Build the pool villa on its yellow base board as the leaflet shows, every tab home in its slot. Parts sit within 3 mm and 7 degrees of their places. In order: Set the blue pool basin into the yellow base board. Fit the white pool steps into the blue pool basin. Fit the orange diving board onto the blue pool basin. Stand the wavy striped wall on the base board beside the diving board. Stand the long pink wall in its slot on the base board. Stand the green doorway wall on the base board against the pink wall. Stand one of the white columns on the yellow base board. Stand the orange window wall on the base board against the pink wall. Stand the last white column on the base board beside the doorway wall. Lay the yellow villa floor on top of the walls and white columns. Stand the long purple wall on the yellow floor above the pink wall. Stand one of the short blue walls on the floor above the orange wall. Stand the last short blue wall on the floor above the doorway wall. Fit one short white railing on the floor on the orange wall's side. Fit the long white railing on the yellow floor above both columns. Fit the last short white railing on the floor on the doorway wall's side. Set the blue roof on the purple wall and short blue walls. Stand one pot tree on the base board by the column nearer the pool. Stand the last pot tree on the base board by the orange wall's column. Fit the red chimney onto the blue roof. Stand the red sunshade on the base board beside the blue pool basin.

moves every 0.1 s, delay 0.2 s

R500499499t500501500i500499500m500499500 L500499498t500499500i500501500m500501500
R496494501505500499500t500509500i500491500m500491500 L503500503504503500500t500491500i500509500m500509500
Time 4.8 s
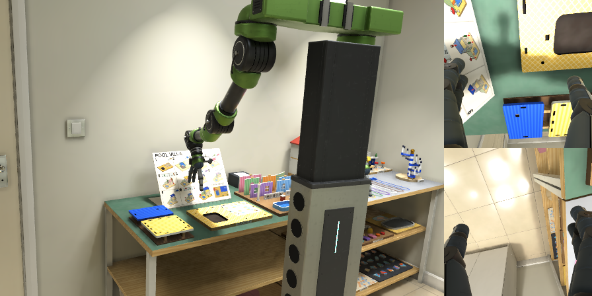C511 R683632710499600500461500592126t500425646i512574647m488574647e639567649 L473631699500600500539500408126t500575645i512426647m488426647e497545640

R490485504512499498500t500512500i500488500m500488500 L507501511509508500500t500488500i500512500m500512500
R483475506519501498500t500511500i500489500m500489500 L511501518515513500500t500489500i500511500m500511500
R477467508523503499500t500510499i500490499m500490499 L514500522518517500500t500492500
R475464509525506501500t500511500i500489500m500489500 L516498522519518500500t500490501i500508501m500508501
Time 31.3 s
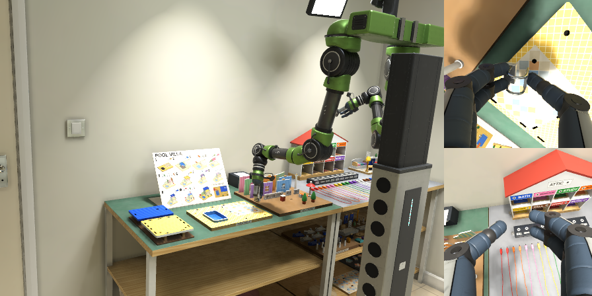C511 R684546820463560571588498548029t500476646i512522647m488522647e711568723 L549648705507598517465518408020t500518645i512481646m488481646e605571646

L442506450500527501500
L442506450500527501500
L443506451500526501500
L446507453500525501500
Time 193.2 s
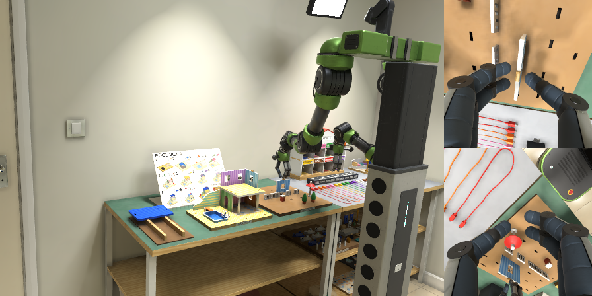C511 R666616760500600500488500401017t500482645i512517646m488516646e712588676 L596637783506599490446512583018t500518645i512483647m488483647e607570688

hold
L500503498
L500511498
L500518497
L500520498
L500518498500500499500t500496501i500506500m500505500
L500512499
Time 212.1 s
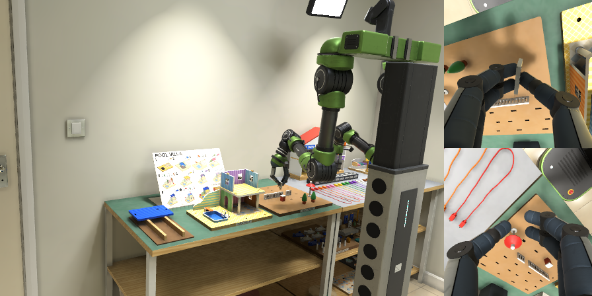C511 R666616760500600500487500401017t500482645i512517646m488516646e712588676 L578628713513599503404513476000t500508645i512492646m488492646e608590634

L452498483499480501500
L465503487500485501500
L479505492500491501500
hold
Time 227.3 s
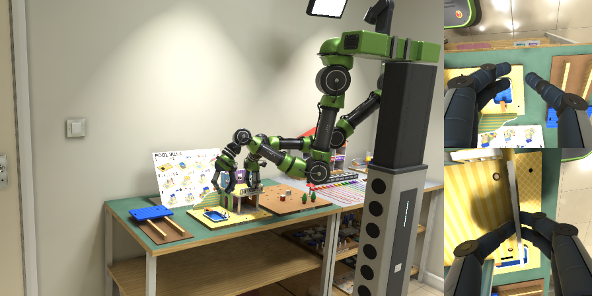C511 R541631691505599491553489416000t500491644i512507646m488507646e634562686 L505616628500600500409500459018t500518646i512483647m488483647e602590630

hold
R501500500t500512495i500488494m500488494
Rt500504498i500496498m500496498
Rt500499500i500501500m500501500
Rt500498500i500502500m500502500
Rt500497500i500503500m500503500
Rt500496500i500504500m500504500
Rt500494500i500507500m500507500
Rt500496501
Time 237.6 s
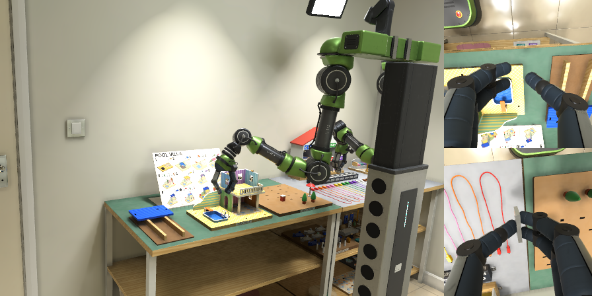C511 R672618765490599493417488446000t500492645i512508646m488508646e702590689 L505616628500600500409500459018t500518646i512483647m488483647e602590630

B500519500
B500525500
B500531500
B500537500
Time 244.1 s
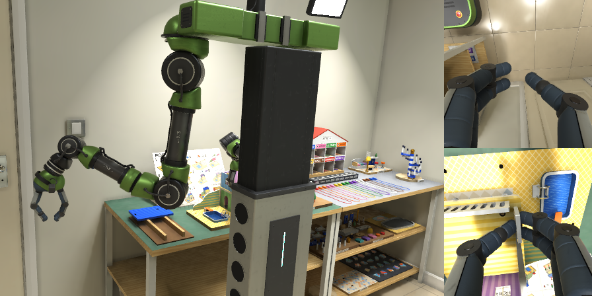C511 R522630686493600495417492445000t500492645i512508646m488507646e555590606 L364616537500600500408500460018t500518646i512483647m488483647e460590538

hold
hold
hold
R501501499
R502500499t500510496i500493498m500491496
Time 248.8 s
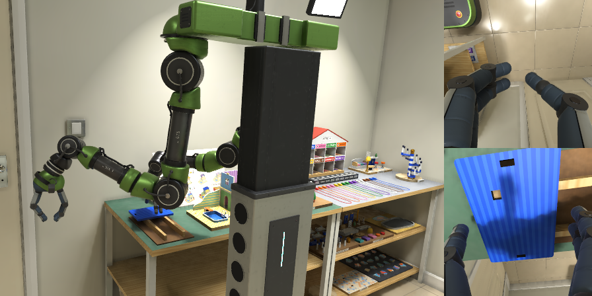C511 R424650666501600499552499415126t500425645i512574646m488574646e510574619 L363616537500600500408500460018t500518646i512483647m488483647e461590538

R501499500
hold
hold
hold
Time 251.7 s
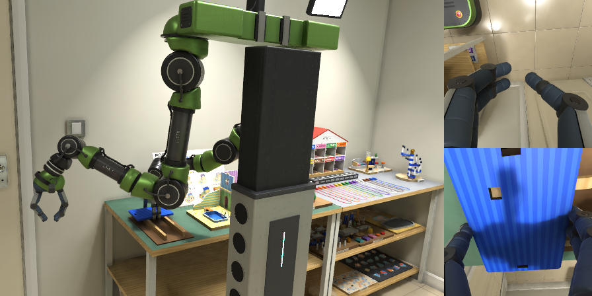C511 R423657666500600500554500416119t500432647i512568647m488568648e507571620 L364616537500600500408500460018t500518646i512483647m488483647e460590538

R502490499
hold
R501494500
hold
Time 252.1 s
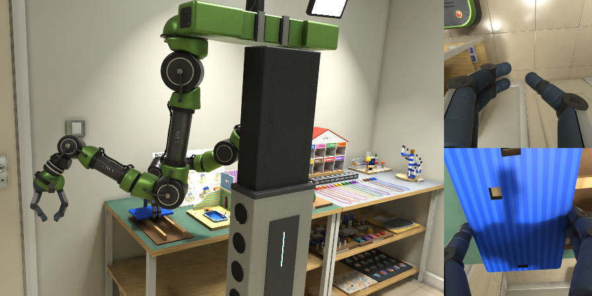C511 R423655666500600500554500416119t500433647i512568647m488568647e509572619 L363616537500600500408500460018t500518646i512483647m488483647e460590538

hold
R501498500
hold
R503497500
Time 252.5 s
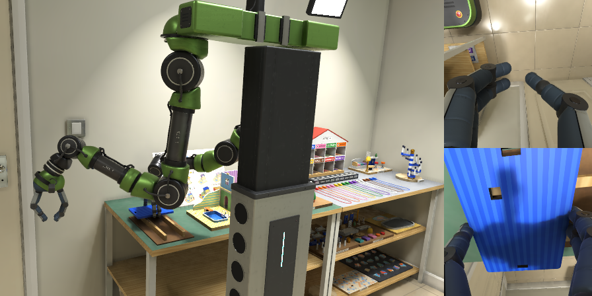C511 R423654666500600500554500416119t500433647i512568647m488568647e509572619 L363616537500600500408500460018t500518646i512483647m488483647e461590538

R512489502
R522478504
R534466507
R542458508500500499500
R547453509
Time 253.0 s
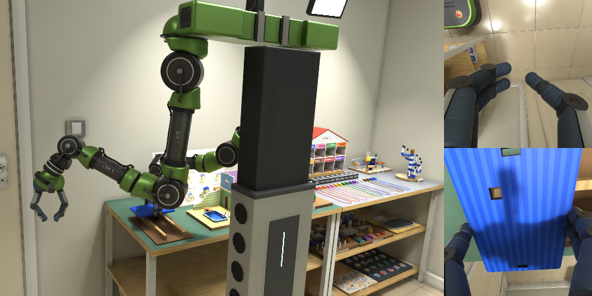C511 R425652666500600500554500416119t500433647i512568647m488568647e512575619 L363616537500600500408500460018t500518646i512483647m488483647e461590538

R550451510501500499500
R550450510501500499500
R551450510
R550450510
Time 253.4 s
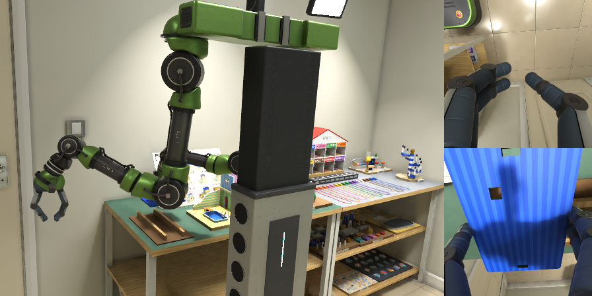C511 R438639668500600500554500416119t500433647i512568647m488568647e525582615 L364616537500600500408500460018t500518646i512483647m488483647e461590538

R551450510
R551450510500500499500
R550450510
R547454509501500498500
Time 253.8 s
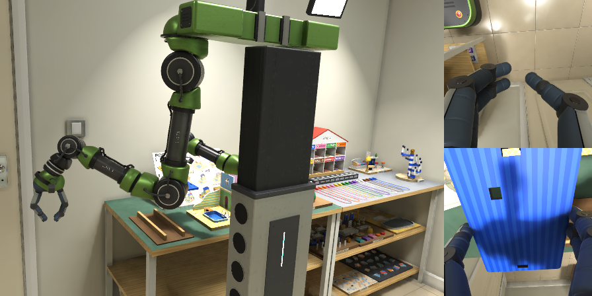C511 R453624671500600501554501416119t500433647i512568647m488568648e535586613 L363616537500600500408500460018t500518646i512483647m488483647e460590538

R541459508
R529472505
R517483503
hold
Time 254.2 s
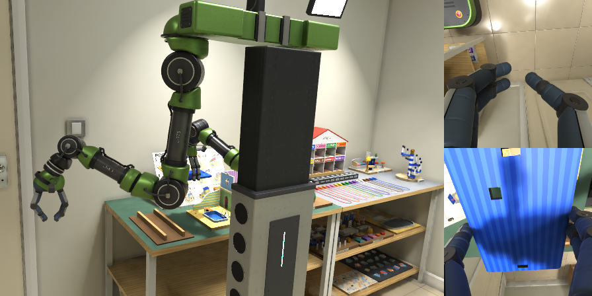C511 R467610673501600502554501416119t500433647i512568647m488568648e541587611 L364616537500600500408500460018t500518646i512483647m488483647e460590538

hold
hold
hold
B500497500
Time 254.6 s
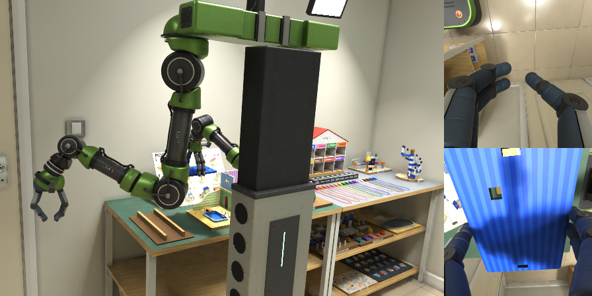C511 R471606674502600502554500416119t500433647i512568647m488568648e542587611 L364616537500600500408500460018t500518646i512483647m488483647e460590538

B500488500
B500476500
B500463500
B500452500
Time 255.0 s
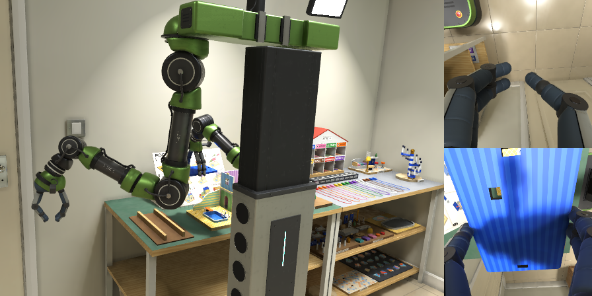C511 R472606675503600502554500416119t500433647i512568647m488568648e543587612 L365616538501600500408501460018t500518646i512483647m488483647e462590539

B500442500
B500436501
B500433501
B500432501
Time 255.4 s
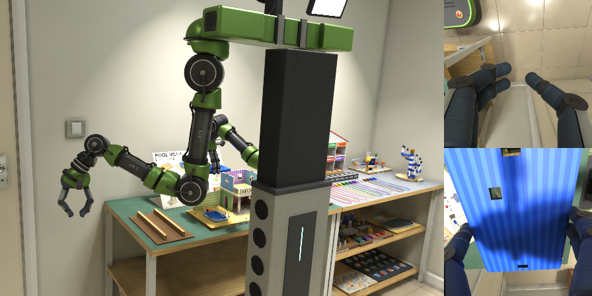C511 R491606687502600502554500416119t500433647i512568647m488568648e559588622 L383615550500600500408500460018t500518646i512483647m488483647e478590549

B500434500
B500439500
B500447500
R500499499 B500457500
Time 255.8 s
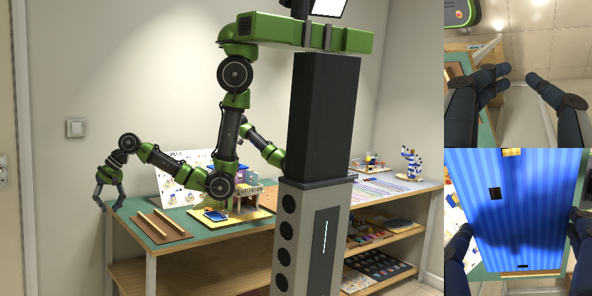C511 R513606702502600502554500416119t500433647i512568647m488568648e582587638 L406615565500600500408500460018t500518646i512483647m488483647e500590564

B500468500
B500480500
hold
hold
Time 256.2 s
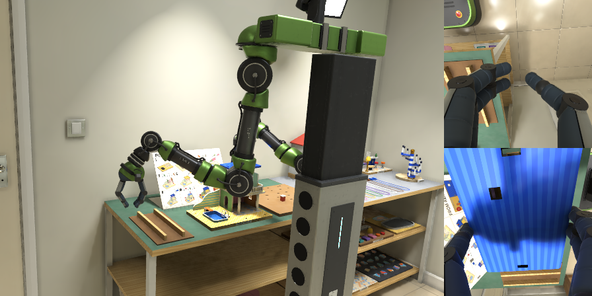C511 R528606712502600502554500416119t500433647i512568647m488568648e597587648 L421615574500600500408500460018t500518646i512483647m488483647e516590575

hold
hold
hold
hold
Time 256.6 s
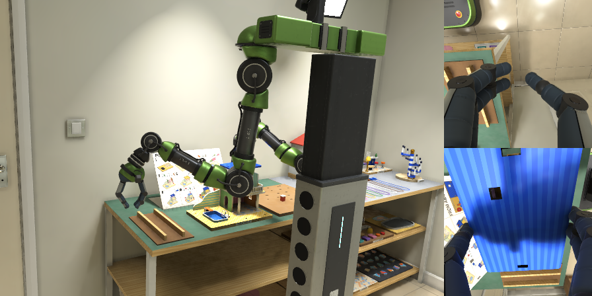C511 R527606711502600502554500416119t500433647i512568647m488568648e599587649 L420616574500600500408500460018t500518646i512483647m488483647e518590576

hold
hold
hold
R500508499
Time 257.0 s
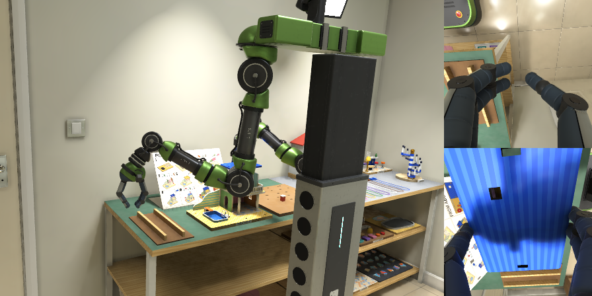C511 R528606712502600502554500416119t500433647i512568647m488568648e599587649 L421615575500600500408500460018t500518646i512483647m488483647e518590576

R500516499
R501517499
hold
hold
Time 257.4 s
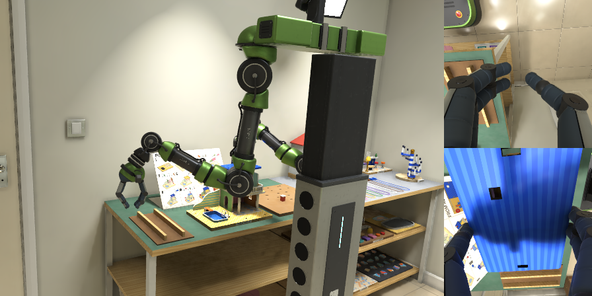C511 R528609712502600502554500416119t500433647i512568647m488568648e600588649 L421616574500600500408500460018t500518646i512483647m488483647e518590576

hold
hold
hold
R502500500
R502502500500501501500
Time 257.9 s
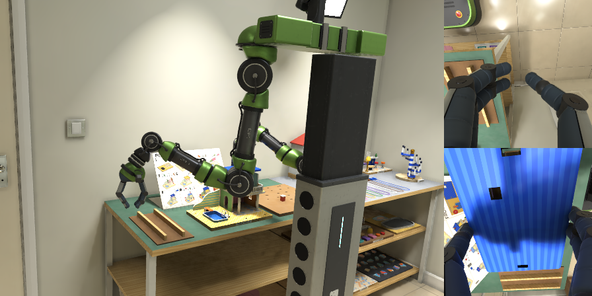C511 R528611711502600502554500416119t500433647i512568647m488568648e601588648 L421616574500600500408500460018t500518646i512483647m488483647e518590576

R502504500
R502505500
R501504499
hold
R500501499500500501500
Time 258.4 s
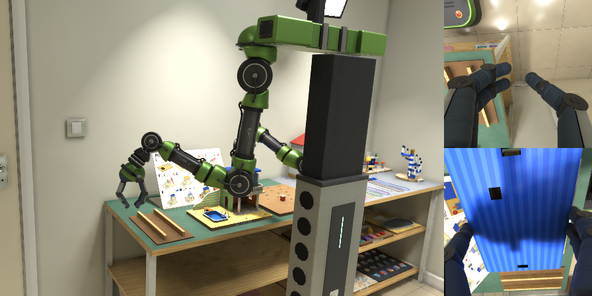C511 R528612712502600502554501416119t500433647i512568647m488568648e601588648 L421616574500600500408500460018t500518646i512483647m488483647e518590576

R501501500499500502500
R501501500
hold
hold
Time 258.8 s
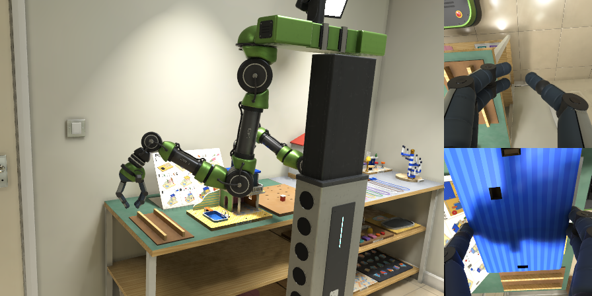C511 R527613711501600502554501416119t500433647i512568647m488568647e601588648 L421616574500600500408500460018t500518646i512483647m488483647e518590576

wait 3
R501500499
hold
R501501499
hold
hold
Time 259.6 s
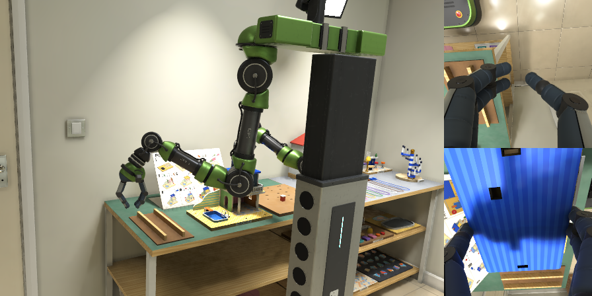C511 R527613711500600501554501416119t500433647i512568647m488568647e602588648 L421616574500600500408500460018t500518646i512483647m488483647e518590576

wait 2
R501500499
R502502499
R502504499
R502506499
R502505500
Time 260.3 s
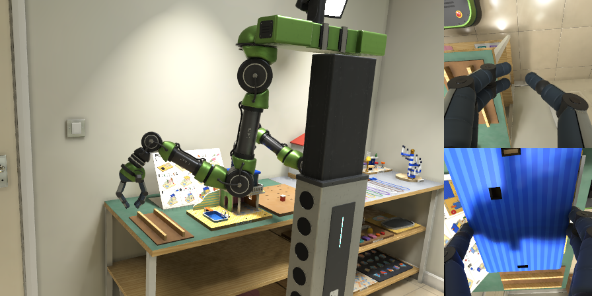C511 R527614711500600501554501416119t500433647i512568647m488568647e602588647 L421616574500600500408500460018t500518646i512483647m488483647e518590576

hold
hold
hold
R501502500
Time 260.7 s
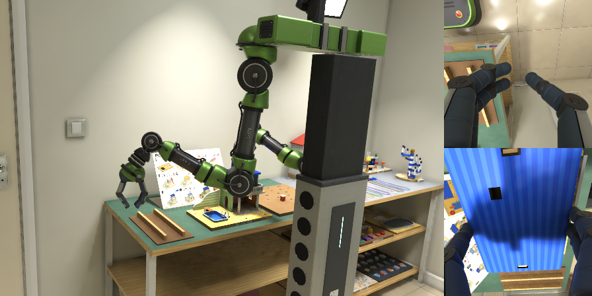C511 R528615711500600501554501416119t500432647i512568647m488568647e602588647 L421616574500600500408500460018t500518646i512483647m488483647e518590576

R502501500t500520503i500482503m500482503
R502500499t500507502i500494502m500494502
Rt500499500i500501500m500501500
Rt500498500i500502500m500502500
Rt500498501i500502501m500502501
R501500500
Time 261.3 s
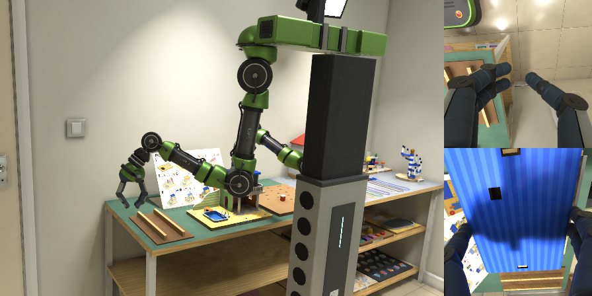C511 R528615711500600501554501416123t500430646i512570647m488570647e602588647 L421616574500600500408500460018t500518646i512483647m488483647e518590576

hold
hold
R501497500
R502486500
R504474500
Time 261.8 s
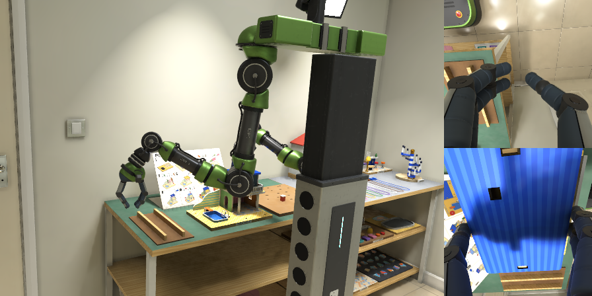C511 R528615711500600501554501416126t500428647i512572648m488572648e602588647 L421616574500600500408500460018t500518646i512483647m488483647e518590576

R512467503500503500500t500499500
R523469507499507501500t500500499i500498499m500498499
R539482512499513501500t500508499i500490499m500490499
R553497516498517501500
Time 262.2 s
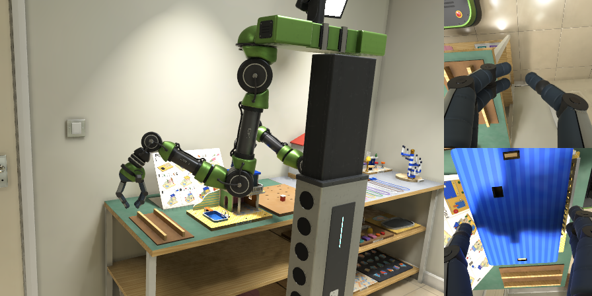C511 R528609711500600501553501415126t500428647i512572648m488572648e601588648 L421616574500600500408500460018t500518646i512483647m488483647e518590576

R563512518498520501500t500509499i500491499m500491499
R568522520498521501500t500509499i500491499m500491499
R569528520499522502500t500509499i500490499m500490499
R569530520499522502500t500510500i500489500m500489500
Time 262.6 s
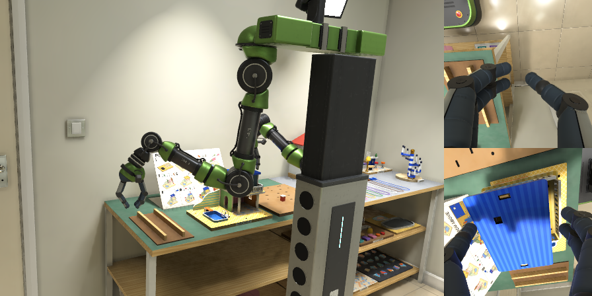C511 R542606715498600499540500408107t500437646i512561647m488561647e606589646 L421616574500600500408500460018t500518646i512483647m488483647e518590576

R569531520499522502500t500511500i500488500m500488500
R569531520499522501500t500511500i500488500m500488500
R569531520499522501500t500511500i500488500m500488500
R568530520499522502500t500511500i500488500m500488500
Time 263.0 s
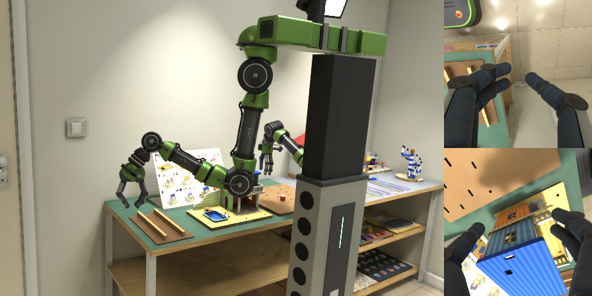C511 R562615721496600498518499402082t500449646i512548647m488548647e615590639 L421616574500600500408500460018t500518646i512483647m488483647e518590576

R568530520500522502500t500512500i500488500m500488500
R569531519500523502500t500511500i500495500m500495500
R569531519500523502500t500505500i500495500m500495500
R569531519500522501500t500503499
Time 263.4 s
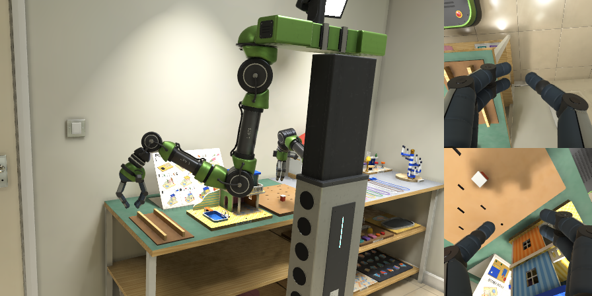C511 R583624726493600498495498400054t500463646i512534647m488534647e618590633 L421616574500600500408500460018t500518646i512483647m488483647e518590576

R568531519500522501500t500509498i500491499m500491499
R565530519500521501500t500504499i500498499m500498499
R556529516500518501500t500500501i500501500m500501500
R544526513500514501500t500497501i500503501
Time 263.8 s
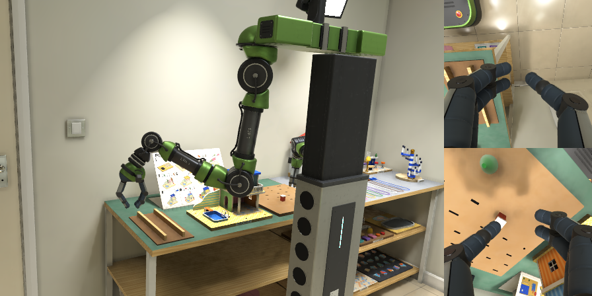C511 R604634731490600500472497404041t500470645i512528647m488528647e618590630 L421616574500600500408500460018t500518646i512483647m488483647e518590576

R528519508m500502501
R515511504501505500500
hold
hold
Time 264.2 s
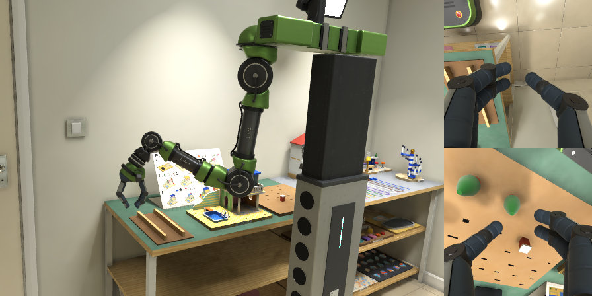C511 R619642735489599501456496410041t500471646i512529647m488529647e617590633 L421615574500600500408500460018t500518646i512483647m488483647e518590576

hold
hold
R501507500
R501515501
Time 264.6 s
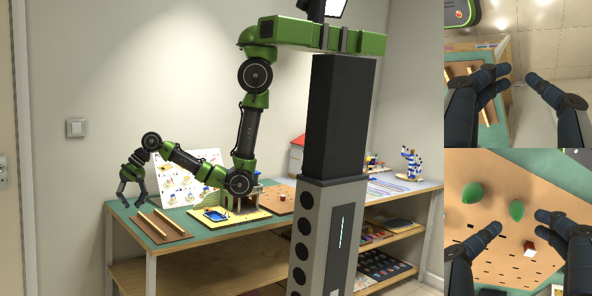C511 R620643736489599502454497411042t500471646i512529647m488529647e617590633 L421616574500600500408500460018t500518646i512483647m488483647e518590576

R501524501
R501529501
R501528500
R501525499t500504500i500495500m500495500
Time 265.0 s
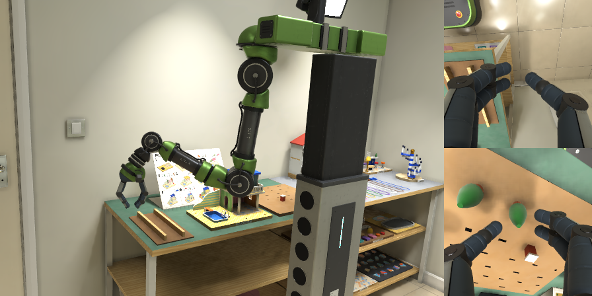C511 R620648736489599502454497411042t500471646i512529647m488529647e617590633 L421616574500600500408500460018t500518646i512483647m488483647e518590576

R501517499t500505500i500494500m500494500
R500511499t500505500i500494500m500494500
Rt500505500i500494500m500494500
R500500500t500505500i500494500m500494500
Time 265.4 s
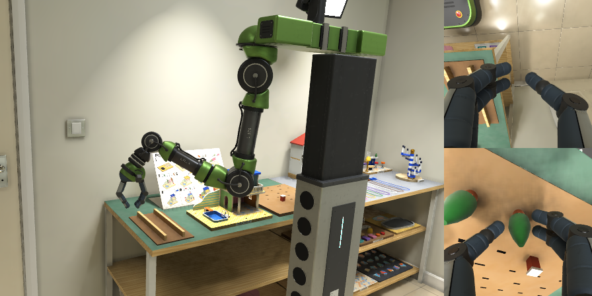C511 R620655736489599502454497411034t500474646i512525647m488525647e617590634 L421616574500600500408500460018t500518646i512483647m488483647e518590576

R501496499t500505500i500494500m500494500
R501493499t500505500i500494500m500494500
R501491499t500501500i500499500m500494500
R501489500t500502499i500497499m500498499
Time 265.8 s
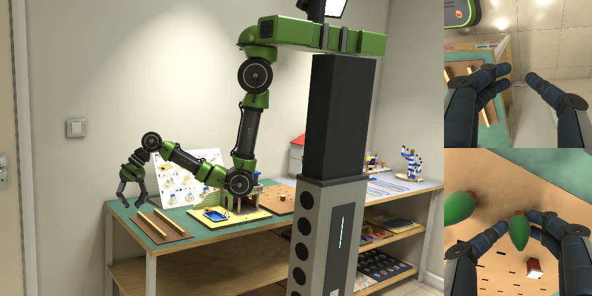C511 R620655736489599502454497411022t500479646i512519647m488518647e617590634 L421616574500600500408500460018t500518646i512483647m488483647e518590576

R501487500t500506498i500494498m500497498
R501486499t500510496i500492497m500495497
R501489499t500508497m500495498
hold
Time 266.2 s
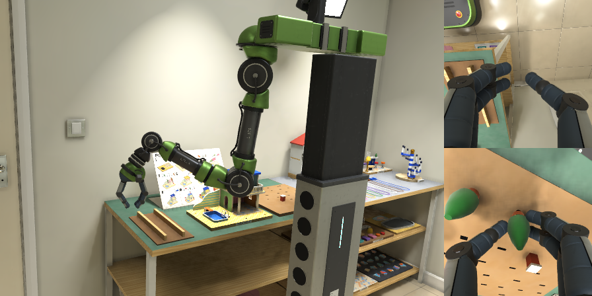C511 R620652736489599502454497411021t500480646i512518647m488517647e617590633 L421616574500600500408500460018t500518646i512483647m488483647e518590576

hold
hold
Rt500508498
hold
R498499498i500492497m500494498
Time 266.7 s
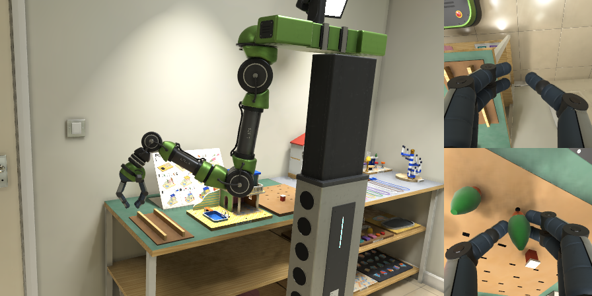C511 R620650736489599502454497411020t500481645i512518647m488517646e617590633 L421616574500600500408500460018t500518646i512483647m488483647e518590576

R488495490
R476491480t500509497
R463487469
R454484461
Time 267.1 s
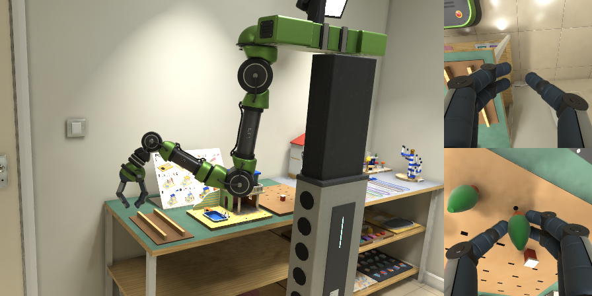C511 R619650735489599502454497411020t500481645i512518647m488516646e617590633 L421615574500600500408500460018t500518646i512483647m488483647e518590576

R448483456i500491497
R446482454t500510497m500493498
R445482453499500500500
R445482453
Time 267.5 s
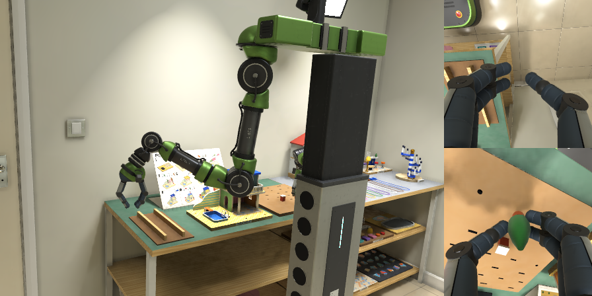C511 R604645724490599502454497411019t500481645i512518647m488516646e619589624 L421616574500600500408500460018t500518646i512483647m488483647e518590576

R445481453
R445481453
R444481454
R444482453
